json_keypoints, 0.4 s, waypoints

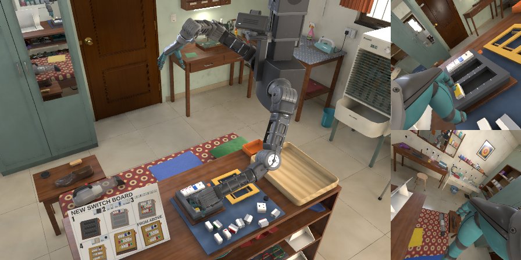R 586 39 688, 0 0 -100, 100 0 0, 96, tips 15 -12 123, 21 106 124, 4 106 125, -13 107 122. L 495 496 99, 0 2 -100, -41 91 2, 38, tips 15 -10 124, 15 -83 126, 7 -43 74, -10 -41 66. Base. Camera 647 1582 1380, -10 -81 -58, -99 12 0
{"right": {"points": [586.3, 38.8, 808.1, 528.2, 38.8, 688.1, 644.2, 38.9, 688.0], "thumb": [14.9, -12.0, 123.1], "index": [21.1, 105.6, 124.2], "middle": [3.9, 106.3, 125.3], "ring": [-12.5, 106.7, 121.6]}, "left": {"points": [495.1, 494.3, 219.2, 482.8, 523.0, 99.7, 506.6, 469.8, 98.7], "thumb": [14.9, -9.9, 124.3], "index": [14.7, -83.4, 125.7], "middle": [6.7, -43.1, 74.0], "ring": [-9.8, -40.6, 65.7]}, "base": [0.0, 0.0, 0.000]}

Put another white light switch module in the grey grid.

{"right": {"points": [586.2, 39.0, 808.1, 528.2, 39.0, 688.1, 644.2, 39.1, 688.1]}, "left": {"points": [489.1, 499.9, 230.6, 475.6, 529.9, 111.5, 500.5, 476.4, 109.8], "thumb": [14.8, -9.9, 124.3], "index": [15.1, -83.7, 125.3], "middle": [6.7, -43.6, 73.5], "ring": [-9.8, -40.6, 65.1]}, "base": [0.1, 0.0, 0.000]}
